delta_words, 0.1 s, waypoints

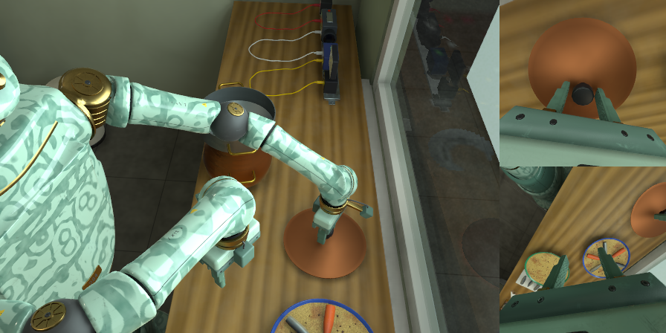R -37 769 411, 1 100 -1, 67 0 74, 55. L 203 1014 652, 0 100 -1, -56 -1 -83, 48. Base. Camera 1068, 0 75 66, 100 0 0

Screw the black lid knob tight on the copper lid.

R right 0 tipaway 0 L right 0 ccw 29 B500500500
